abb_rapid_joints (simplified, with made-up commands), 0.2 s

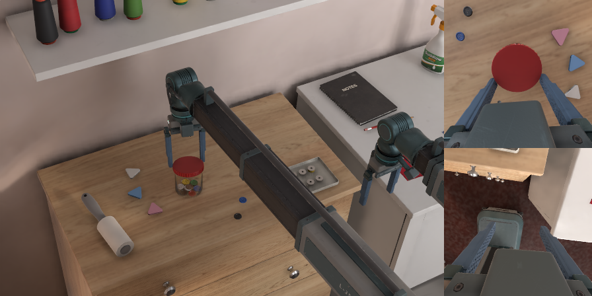R joints -3 2 24 0 -90 0, 479 -148 941, 0 1 -100, 4 -100 0, 80. L joints 5 202 202 -4 -101 162, 807 247 945, -19 5 -98, 22 98 0, 77. Torso joints 690. Camera -419 817 2321, 62 -35 -70, -46 -89 3
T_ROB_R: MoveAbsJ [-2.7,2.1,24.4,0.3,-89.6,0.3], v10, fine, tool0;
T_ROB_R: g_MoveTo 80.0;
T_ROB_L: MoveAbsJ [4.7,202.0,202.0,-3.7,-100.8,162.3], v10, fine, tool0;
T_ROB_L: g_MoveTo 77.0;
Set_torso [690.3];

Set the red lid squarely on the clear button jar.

T_ROB_L: g_MoveTo 67.2;
Set_torso [688.3];
